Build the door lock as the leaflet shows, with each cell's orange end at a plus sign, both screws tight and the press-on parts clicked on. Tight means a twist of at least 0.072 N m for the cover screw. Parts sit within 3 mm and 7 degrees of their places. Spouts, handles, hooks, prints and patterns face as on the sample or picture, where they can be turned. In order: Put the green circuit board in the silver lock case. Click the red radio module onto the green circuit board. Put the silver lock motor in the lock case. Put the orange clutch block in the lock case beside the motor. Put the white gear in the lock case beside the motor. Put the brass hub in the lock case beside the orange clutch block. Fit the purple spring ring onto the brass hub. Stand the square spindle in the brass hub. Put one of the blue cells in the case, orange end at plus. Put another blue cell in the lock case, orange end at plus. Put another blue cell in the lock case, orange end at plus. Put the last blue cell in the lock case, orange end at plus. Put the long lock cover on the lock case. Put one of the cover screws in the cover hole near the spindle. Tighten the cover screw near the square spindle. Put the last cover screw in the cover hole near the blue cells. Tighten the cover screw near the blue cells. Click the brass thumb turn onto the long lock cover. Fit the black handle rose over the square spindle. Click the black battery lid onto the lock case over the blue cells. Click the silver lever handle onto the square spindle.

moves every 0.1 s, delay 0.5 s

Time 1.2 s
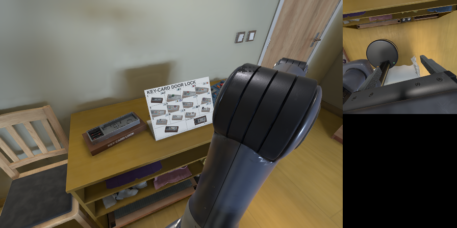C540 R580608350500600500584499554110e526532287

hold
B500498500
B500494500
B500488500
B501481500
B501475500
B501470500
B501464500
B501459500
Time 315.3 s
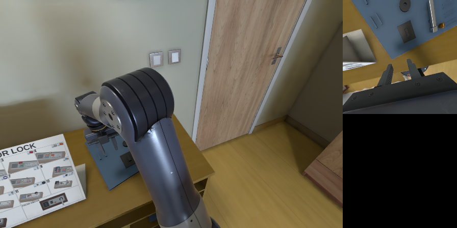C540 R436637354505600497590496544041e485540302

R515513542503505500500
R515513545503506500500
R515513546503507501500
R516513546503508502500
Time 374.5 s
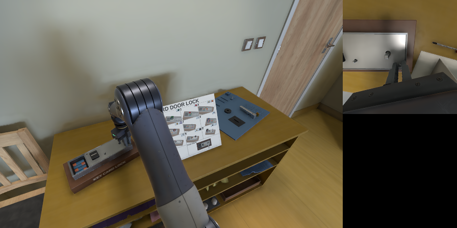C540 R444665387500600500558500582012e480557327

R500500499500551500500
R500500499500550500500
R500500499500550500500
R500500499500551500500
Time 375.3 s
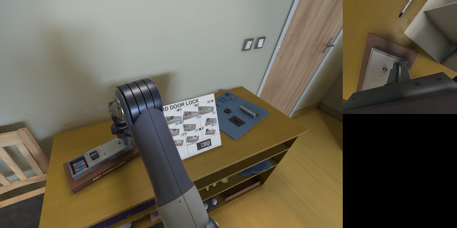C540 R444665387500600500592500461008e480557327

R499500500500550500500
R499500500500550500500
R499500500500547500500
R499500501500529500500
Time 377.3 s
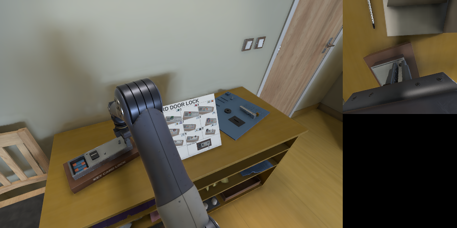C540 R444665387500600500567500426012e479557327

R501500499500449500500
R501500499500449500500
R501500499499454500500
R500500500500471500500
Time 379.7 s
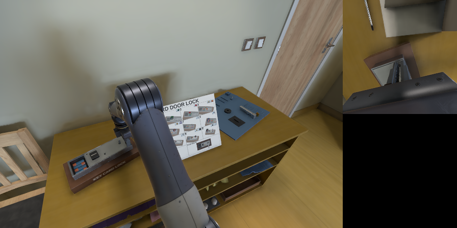C540 R444665386500600500539500408008e480557327

R499500501500510501500
hold
hold
R499500501500479500504
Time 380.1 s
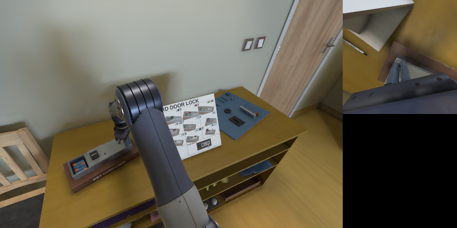C540 R444665386500600500465500406008e480557327

R499500501500457500500
R500500500500449501500
R500500499500449501500
R501500499500449501500
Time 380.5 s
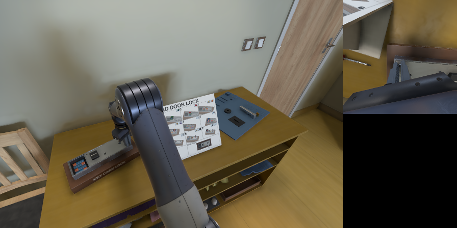C540 R444665386500600500449500414008e480557327

R501500500500449500500
R501500500500450500500
R500500499500450500500
R500500499500450501500
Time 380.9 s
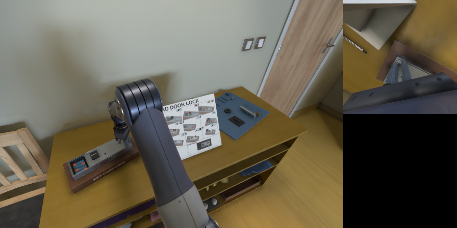C540 R444665387500600500506500400012e480557327

R500500499499449500500
R501500499500449500500
R501500500500449501500
R501500499500449500500
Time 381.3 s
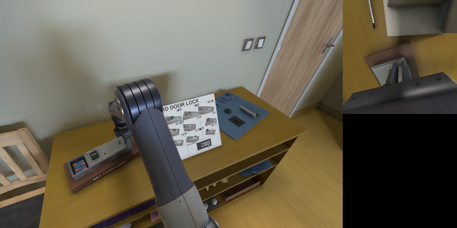C540 R444665387500600500574500432012e480557327

R501500500500449500500
R500500500500450500500
R501500500500453501500
R500500500500471501500
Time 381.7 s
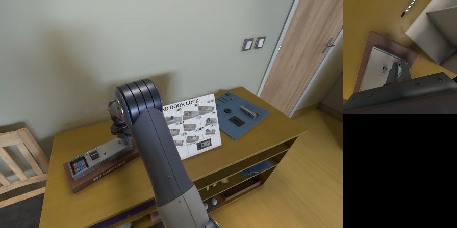C540 R444665386500600500600500502012e480557327

R500500500500490500500
hold
hold
R500500500500521500496
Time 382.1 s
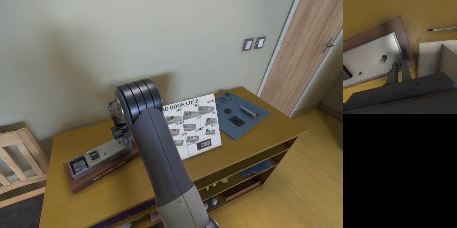C540 R444665386500600500577500564012e479557327

R500500500500542500500
R501500499500550500500
R501500499500550500497
R501500499500550500500
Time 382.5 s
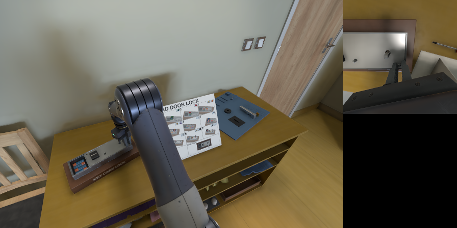C540 R444665387500600500558500582012e479557327

R501500499500550500500
R500500499500550500500
R500500499500550500500
R500500499500549500500
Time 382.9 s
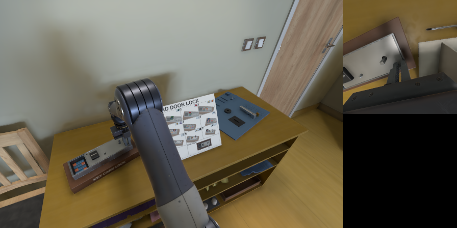C540 R444665387500600500593500536009e480558327

R499500499500549500500
R499500499500549500500
R499500499500547500500
R499500500500529500500
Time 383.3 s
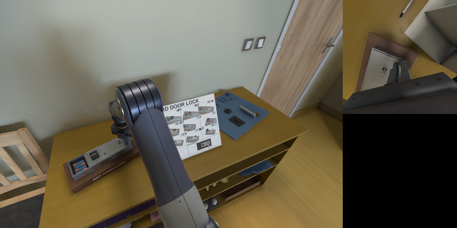C540 R444665387500600500593500462008e480557327

R499500500500510500500
hold
hold
hold
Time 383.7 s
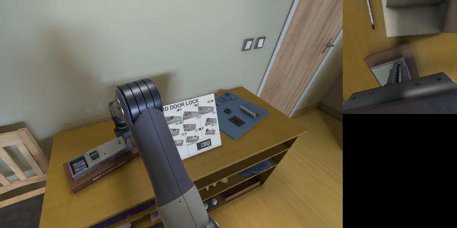C540 R444665386500600500543500410008e480557327

hold
hold
R499500500500522501500
R499500500500544501500
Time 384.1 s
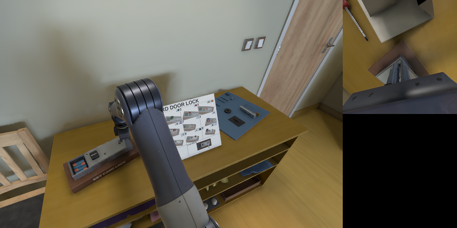C540 R444665386500600500526500404008e480557327

R499500500500552500500
R499500500500549500500
R500500500500531500500
R500500500
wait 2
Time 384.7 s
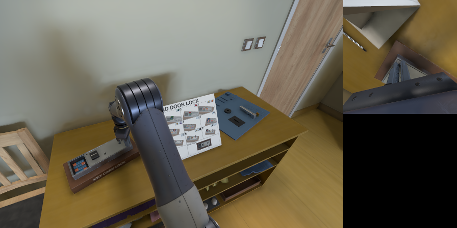C540 R444665386500600500474500403008e480557327

hold
hold
hold
R501500500500478500504
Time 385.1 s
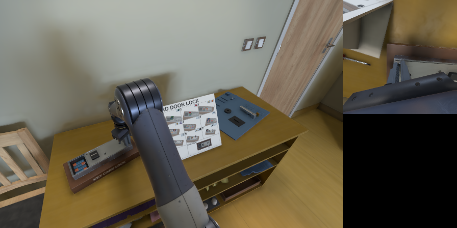C540 R444665386500600500449500414008e479557327

R501500500500455501500
R501500500500447501500
R500500499500446500500
R500500499500446500500
R500500500500449500500
R501500500500469500500
R500500499500489500500
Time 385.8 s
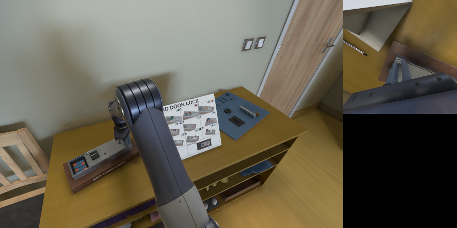C540 R444665387500600500500500400012e480557327

hold
hold
R501500499
hold
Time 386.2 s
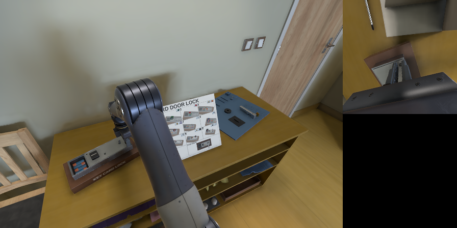C540 R444665387500600500562500422012e479557327

R501500499499506500496
R501500499499517500500
R501500500500525500496
R500500500501528500497
R500500500500522500500
hold
